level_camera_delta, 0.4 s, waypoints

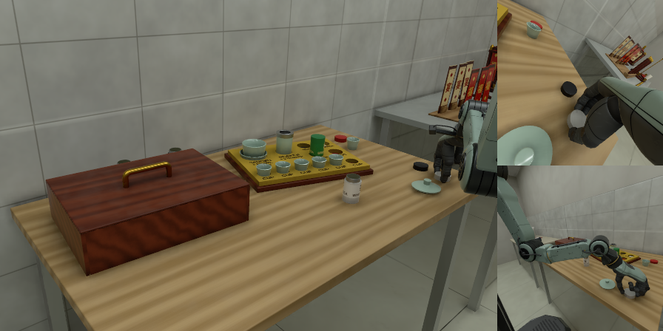R 618 534 1222, 1 100 2, 24 -2 97, 38, tips 20 26 148, 31 83 150, 8 84 149, -14 48 76. Base. Camera 555, 1 40 92, 100 -3 0

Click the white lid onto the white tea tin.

R454461478500499500485t502528492i498486496m500485495r500501496 B500500500
